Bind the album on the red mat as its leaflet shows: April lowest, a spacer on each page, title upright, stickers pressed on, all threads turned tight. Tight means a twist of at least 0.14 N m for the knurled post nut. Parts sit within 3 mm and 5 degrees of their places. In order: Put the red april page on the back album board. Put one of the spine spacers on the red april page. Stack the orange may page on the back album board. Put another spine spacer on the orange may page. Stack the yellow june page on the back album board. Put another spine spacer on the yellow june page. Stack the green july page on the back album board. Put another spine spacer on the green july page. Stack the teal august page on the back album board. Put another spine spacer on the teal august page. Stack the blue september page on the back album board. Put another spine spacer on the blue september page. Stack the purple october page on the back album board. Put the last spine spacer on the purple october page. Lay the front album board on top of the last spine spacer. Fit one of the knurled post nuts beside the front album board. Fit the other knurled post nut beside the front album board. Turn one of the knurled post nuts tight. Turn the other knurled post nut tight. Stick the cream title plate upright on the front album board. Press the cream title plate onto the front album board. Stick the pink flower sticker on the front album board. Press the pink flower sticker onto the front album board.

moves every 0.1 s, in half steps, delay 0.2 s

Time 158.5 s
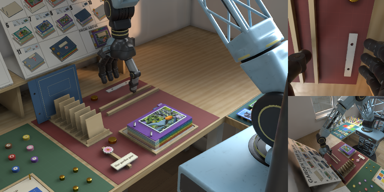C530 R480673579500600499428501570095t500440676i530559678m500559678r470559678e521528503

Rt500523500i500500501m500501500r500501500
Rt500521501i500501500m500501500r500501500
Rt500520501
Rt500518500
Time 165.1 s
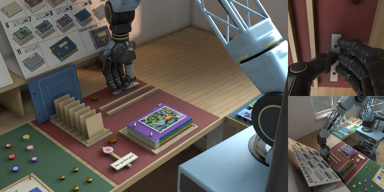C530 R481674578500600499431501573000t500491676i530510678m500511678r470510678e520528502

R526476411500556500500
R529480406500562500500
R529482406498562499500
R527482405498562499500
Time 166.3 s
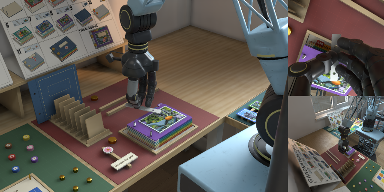C530 R497662525500600500540500591000t500491676i530510678m500511678r470510678e539504468

R511510431498540499500e525490483
R504512456498526499500e510496493
hold
hold
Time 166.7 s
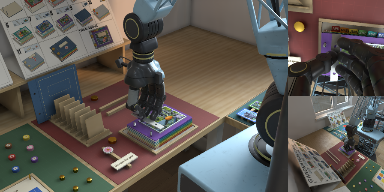C530 R500663509500600500569500572000t500491676i530510678m500511678r470510678e549500462

hold
hold
R488500488
R477502477
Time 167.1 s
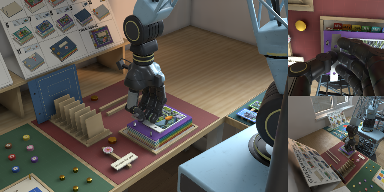C530 R501663509500600500570500572000t500491676i530510678m500511678r470510678e549500462

R480508480
R492514492
R500520500
R500522500
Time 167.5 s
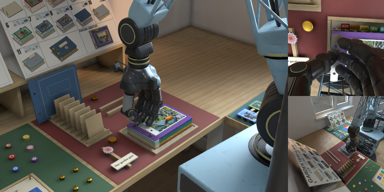C530 R497664505500600500570500572000t500491676i530510678m500511678r470510678e547500461

R500514500
R500506500
hold
hold
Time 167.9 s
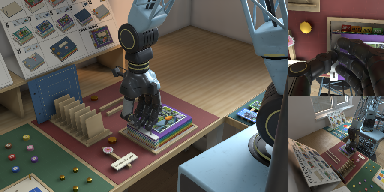C530 R497668505500600499570500572000t500491676i530510678m500511678r470510678e544502463

R500498500
R500496500t500501498i500501499m500501499r500501499
R500494500t500487500i500511500m500511500r500510500
R500490500t500483500i500519500m500518500r500513499
R498476505500498504500t500477501i500518501m500517500r500518500
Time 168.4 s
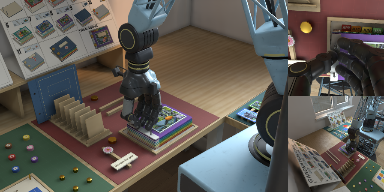C530 R497667505500600499570500572000t500491676i530510678m500511678r470510678e544502463

R493462510500496509500r500514500
R487468520502492516500i500505500m500505500
R482486527501488522500
R479500532502486525500
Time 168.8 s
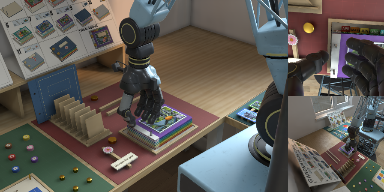C530 R496662507496600500568503573036t500470676i530529678m500529678r470528678e551499462

R479500532503486528500
R480500530502486525500e513502525
R483500529502488525500e508504526
R481502529502488525500e505504528
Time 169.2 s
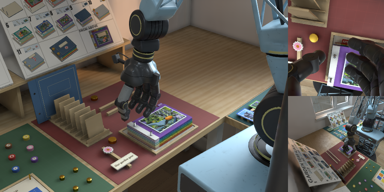C530 R491661513479598500559513580040t500467676i530530678m500530678r470531678e554499467

R483502528503488523500e506506536
R483502529501488522500e505508537
R481502529502488525500e507510544
R480502530501488527500
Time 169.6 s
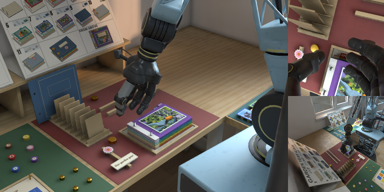C530 R487662518464593499549520585040t500467676i530530678m500530678r470531678e554501473

R479502532501488527500
R478502534501486527500
R475504537503484532500
R469506545503480538500
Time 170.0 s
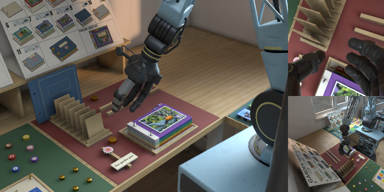C530 R482662524449586496538527589040t500467676i530530678m500530678r470531678e555503484

R464506552503478543500
R461506557503478547500e483558606
R461506559504476550500
R458510560504474550500
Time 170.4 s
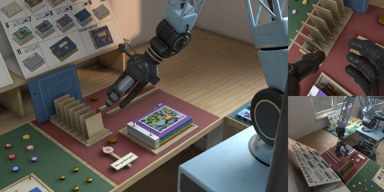C530 R476662532432573490520532593040t500467676i530530678m500530678r470531678e555509497

R459510558502474549500
R458510556503476547500
R458508556501476547500
R457508553501476547500
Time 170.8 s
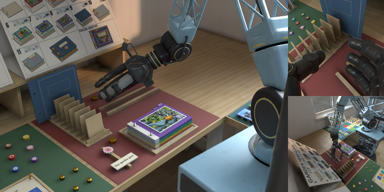C530 R466663545414545476490531595040t500467676i530530678m500530678r470531678e552529525

R462510551502478545500
R464508545501480542500
R470506537501484533500
R478506525500488524500
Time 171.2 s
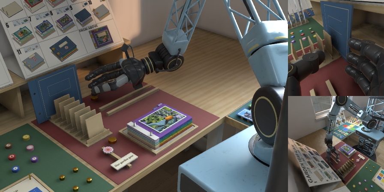C530 R458664556409518462466522592040t500467676i530530678m500530678r470531678e552550543

R488502512501494513500
R496502505
hold
hold
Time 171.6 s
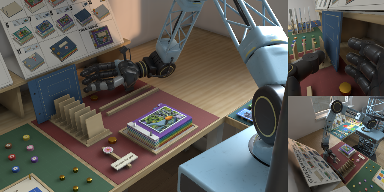C530 R454664560411505456457516589040t500467676i530530678m500530678r470531678e551559549

Rt500506500i500504500m500504500r500504500
Rt500518497
Rt500519496
Rt500519496m500502500
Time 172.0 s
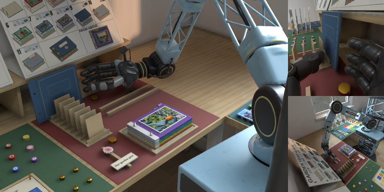C530 R454664560410505456457516589040t500468676i530531678m500531678r470531678e552559549

Rt500518495i500501500
Rt500515496
hold
hold
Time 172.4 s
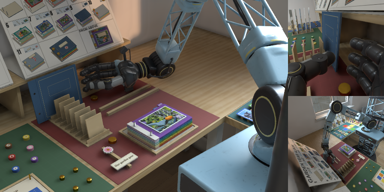C530 R454664560410505456457516589020t500491671i530534678m500534678r470535678e551559549

hold
R487500485e485498494
R473500473t500501500
R462500463
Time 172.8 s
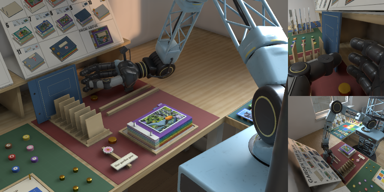C530 R454664560410505456457516589013t500499669i530534678m500535678r470535678e551559549

R464500467
R469502471
R475502478498500499500
R486500487
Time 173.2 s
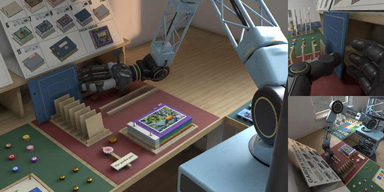C530 R447664553410505456457516589012t500500669i530534678m500535678r470535678e547558547

hold
hold
hold
Rt500507495i500494502m500494502r500494502
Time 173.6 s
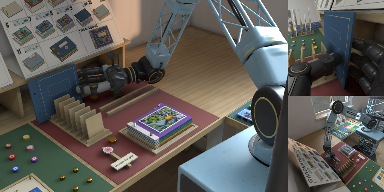C530 R444664551410505456457517589012t500500669i530534678m500535678r470535678e546559547

Ri500486497m500486497r500486497
Ri500486496m500486496r500486496
Rt500505497i500486496m500486496r500486496
Rt500506497i500486495m500486495r500486495
hold
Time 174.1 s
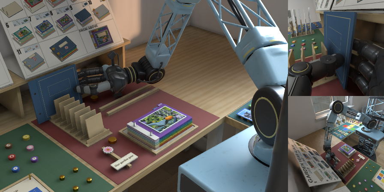C530 R444664551410505456457517589000t500504666i530524676m500524676r470524676e546558547

Rt500509497m500487495r500487495
Rt500510497i500488495
Rt500512496
Rt500513495
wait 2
R522490520
R547484543
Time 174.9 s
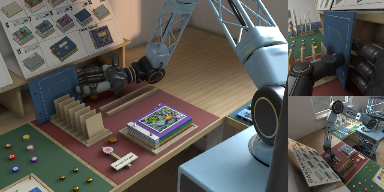C530 R444664551410505456457517589000t500505668i530524677m500524677r470524677e546558547

R571484567e537496510
R580492577e538508517
R584498583e541514520
R585498584e542520523
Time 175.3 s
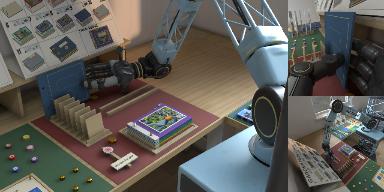C530 R454662560410505456457517589000t500505668i530524677m500524677r470525677e552558548

R584498581e529520517
R585496570495500496500e512510508
R588486528484502482500e506472485
R590474481473504468500e510432463
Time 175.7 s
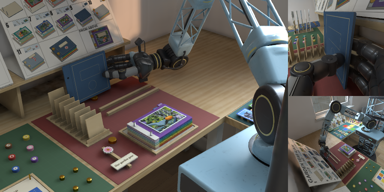C530 R471662577410505456457517589000t500505668i530524677m500524677r470525677e558560551

R586464440466506459500e524406445
R580464424463504455500
R578466414460504452500
R574470412461504450500
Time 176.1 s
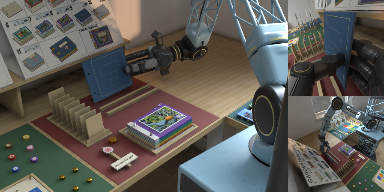C530 R487658575411515457465538586000t500505668i530524677m500524677r470525677e561549545

R575478411459504449500
R577486411459502449500
R575496411459502449500
R574502412459502449500
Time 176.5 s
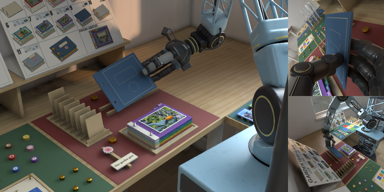C530 R505653555419534453491572569000t500504669i530524676m500524677r470524677e563528527

R574506412458502451500e481470459
R570510415460502452500
R547518423469500462500
R523526438479500473500
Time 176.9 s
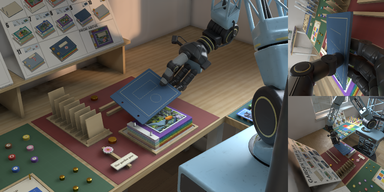C530 R519653540429545445516586549000t500504669i530524676m500524677r470524677e562522520

R505522463489498486500
hold
hold
hold
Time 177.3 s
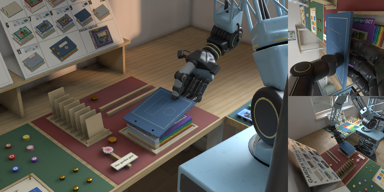C530 R525657528438549439534587535000t500504669i530524676m500524677r470524677e558521518

R501500498
hold
hold
hold
hold
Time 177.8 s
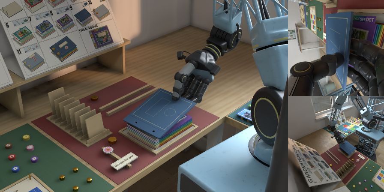C530 R526657527438549438534587535000t500504669i530524676m500524677r470524677e558521518

R500498500500506500500
R500498500499510502500
R501498498499508502500
hold
R500500500
hold
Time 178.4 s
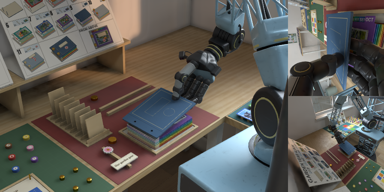C530 R526657527435548441535588533000t500504669i530524676m500524677r470524677e559521517

hold
R499498502
R499496502
R499500502
R500508500
